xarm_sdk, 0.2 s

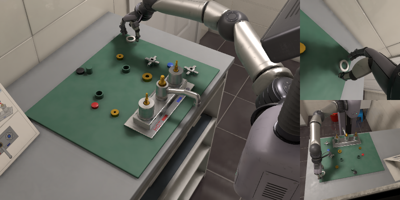R 625 -472 29, 0 0 -100, 94 -34 0, 52, tips 13 7 105, 20 71 105, 6 72 105, -9 34 55. Camera 148 544 815, 26 -66 -71, -93 -37 1
arm.set_servo_cartesian([625.1, -472.4, 29.4, -179.8, -0.1, 69.9])
arm.set_gripper_position(546)
arm.move_thumb(12.5, 7.3, 104.7)
arm.move_index(19.6, 71.3, 105.2)
arm.move_middle(5.5, 72.0, 105.4)
arm.move_ring(-8.6, 33.7, 55.3)

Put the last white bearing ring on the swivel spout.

arm.set_servo_cartesian([625.4, -472.6, 20.1, -179.8, -0.1, 69.9])
arm.set_gripper_position(523)
arm.move_thumb(12.6, 6.3, 104.7)
arm.move_index(20.6, 71.3, 105.2)
arm.move_middle(5.5, 71.0, 105.4)
arm.move_ring(-8.6, 33.7, 55.4)
